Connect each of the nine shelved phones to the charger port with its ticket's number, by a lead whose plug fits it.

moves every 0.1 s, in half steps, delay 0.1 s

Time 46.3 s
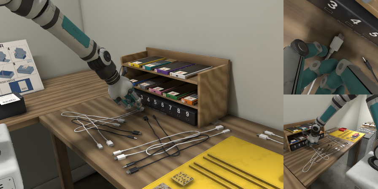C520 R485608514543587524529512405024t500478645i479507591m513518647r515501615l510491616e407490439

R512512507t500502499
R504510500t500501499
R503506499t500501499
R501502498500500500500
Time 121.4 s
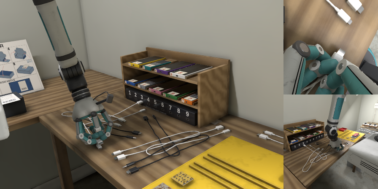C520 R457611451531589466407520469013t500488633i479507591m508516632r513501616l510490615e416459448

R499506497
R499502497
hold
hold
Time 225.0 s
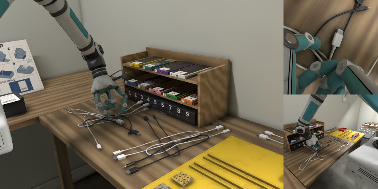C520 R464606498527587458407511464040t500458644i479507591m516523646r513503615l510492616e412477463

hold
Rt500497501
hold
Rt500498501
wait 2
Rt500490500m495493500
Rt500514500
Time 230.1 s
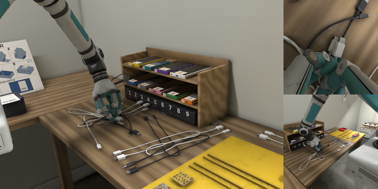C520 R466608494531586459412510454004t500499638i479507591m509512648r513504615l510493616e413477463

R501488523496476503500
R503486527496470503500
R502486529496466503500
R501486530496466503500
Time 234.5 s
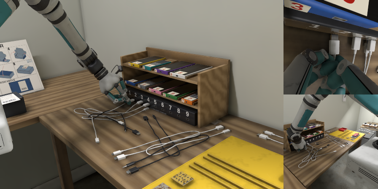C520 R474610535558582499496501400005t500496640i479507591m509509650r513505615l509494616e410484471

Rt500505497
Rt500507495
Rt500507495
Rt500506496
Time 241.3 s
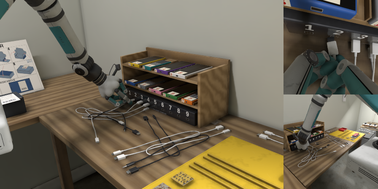C520 R475609535561575525502530405003t500499639i479507591m510510652r513505615l509494616e410479466

hold
R497498496t500501500
hold
R498496495501500503500t500500501
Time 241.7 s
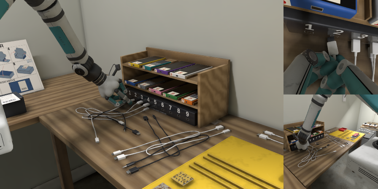C520 R475609535561575525502530405004t500498639i479507591m510510652r513505615l509494616e410479466

R501496494503500506500t500500501
R503494495509502509500
R503494495509502512500
R504494493509502512500t500501499
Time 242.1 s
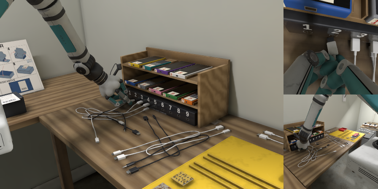C520 R475609534556578528499535406004t500497641i479507591m510510652r513505615l509494616e412477464

R504494493511502513500
R503496495509500512500
R503496495505500507500
R500496496503500504500
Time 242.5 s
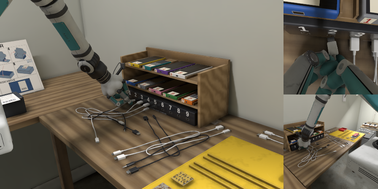C520 R476608533550580532495540408004t500498640i479507591m510510652r513505615l509494616e413476461

R499498497502500501500
hold
Rt500501499
hold
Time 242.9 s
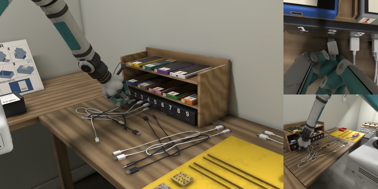C520 R476608533550580533495541409004t500498640i479507591m510510652r513505615l509494616e414476461

hold
Rt500501499
hold
R499496497
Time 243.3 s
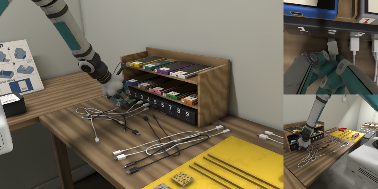C520 R476608533550580533495540409004t500498639i479507591m510510652r513505615l509494616e413476461

hold
R501496498
Rt500501500
R502498501
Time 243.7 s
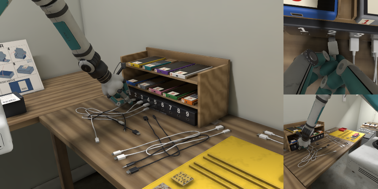C520 R476608533550580533495540409004t500498639i479507591m510510652r513505615l509494616e413475461

R502498501t500501500
R502498501t500501500
R502498501t500502500
R501498503t500504498
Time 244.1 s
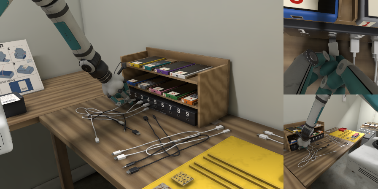C520 R477608534550581533495540409004t500498641i479507591m509510652r513505615l509494616e414476461

R500500504t500502499
R499502506t500498501
R497502505t500496502
R498500503
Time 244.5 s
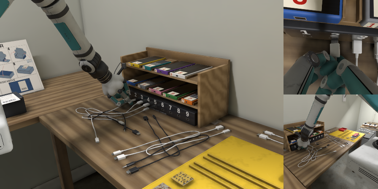C520 R476609535550581533494540409004t500498641i479507591m509511652r513505615l509494616e414477462

Rt500496502
hold
hold
R499498497
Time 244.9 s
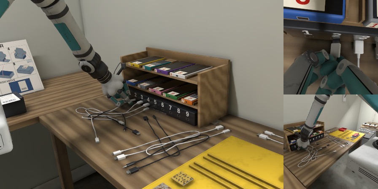C520 R476609535550580533494540409005t500497641i479507591m509511652r513505615l509494616e414477462

R496498495
R489498496498496499500t500502499
R480498496494492499500
R471496498489486499500
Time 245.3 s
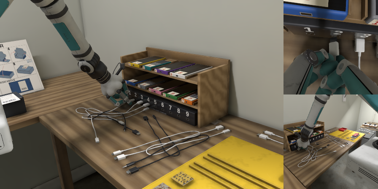C520 R474609535549581532497538408005t500497641i479507591m510510652r513505615l509494616e413476462

R470496501488480498500
R466498504486478497500t500501499
R466500504483478497500
R466498504484476496500t500500499
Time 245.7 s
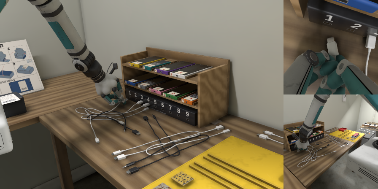C520 R467609536546583531511529405004t500497640i479507591m510510652r513505615l509494616e410475462

R468498505486478497500t500501499
R471500502489482496500t500502498
R480502503490486497500t500504497
R488504500t500505497
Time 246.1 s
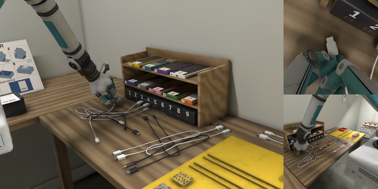C520 R461609537544585529528518406004t500498639i479507591m510510652r513505615l509494616e407474463

R497504498t500503499
Rt500501500
Rt500500499l502504496
Rt500498501
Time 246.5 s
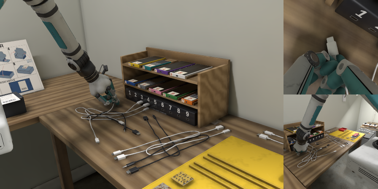C520 R460610537544585529528518406003t500499639i479507591m510510652r513505615l509494616e407475463

Rt500496501
hold
hold
Rt500501499
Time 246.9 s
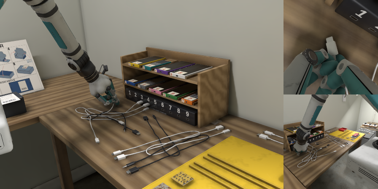C520 R460610537544585529528518406006t500495640i479507591m510510652r513505615l509494616e407475463

Rt500504498
Rt500505497
Rt500505496
Rt500505497
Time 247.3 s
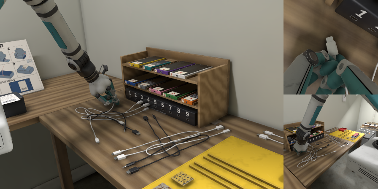C520 R460610537544585529528518406003t500499638i479507591m510510652r513505615l509494616e407475463

Rt500505497
Rt500496501m500503500
Rt500496501
Rt500496501m500503500
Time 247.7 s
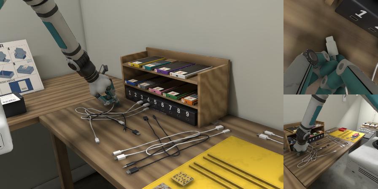C520 R460610537544585529528518406004t500498638i479507591m510511652r513505615l509494616e407475463

Rt500496501m500503500
Rt500496501m501503500
Rt500496501
Rt500496501m501502500
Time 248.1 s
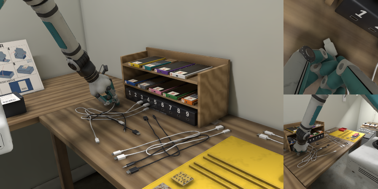C520 R460610537544585529528518406009t500493639i479507591m510514652r513505615l509494616e407475463

Rt500496501m501502500
Rt500496501m501502500
Rt500496501m502502500
Rt500496501
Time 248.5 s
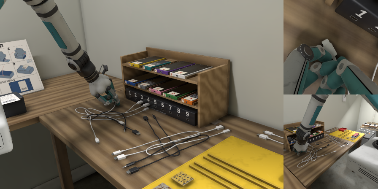C520 R460610537544585529528518406014t500488640i479507591m512516652r513505615l509494616e407475463

Rt500496501m502502500
Rt500496501m501502500
Rt500496501m501502500
Rt500496501m501502500
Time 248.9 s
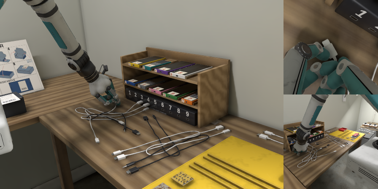C520 R460610537544585529528518406019t500483642i479507591m513518652r513505615l509494616e407475463

Rt500496501m501502500
Rt500489500m506508499r497486489l507511483
R499490497t500486500m506508499r497485488
R499482497t500490499m506508499r497485488
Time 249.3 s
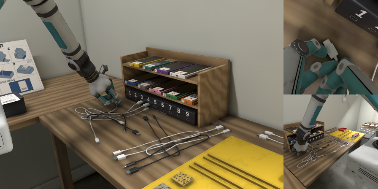C520 R460609537544585529528518406032t500472642i479507590m517524651r513505615l509494616e407474463

R496470495498498503500t500497497m505507498r497485487
R491462491496496507500t500502496m503503497r497485487
R489462487492494510500t500503497m500500497
R485466485490494513500t500502498r497485487
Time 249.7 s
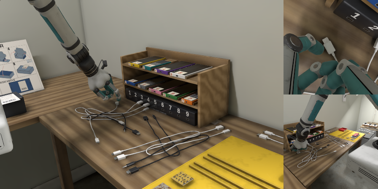C520 R459603536540587528529516406037t500470639i479507590m521529648r513504615l509493616e406471460

R483470486489492515500
R483474486489492515500
R484476487490494513500r497485487
R489482491492496510500
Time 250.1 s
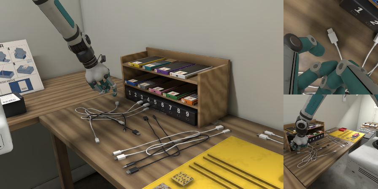C520 R455597533529593522533512406035t500471638i479507590m520528647r513504615l509493616e404467454

hold
hold
hold
R497498494500500496500
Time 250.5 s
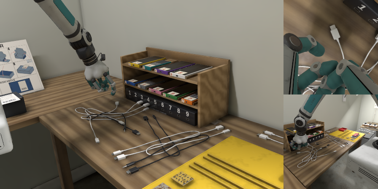C520 R454596533527594521534511406035t500471638i479507590m520528647r513504615l509493616e404466454

R493498492503498490500t500500501
R490498492506498485500t500499501
R491498491505500482500
R491498491507500483500t500499501
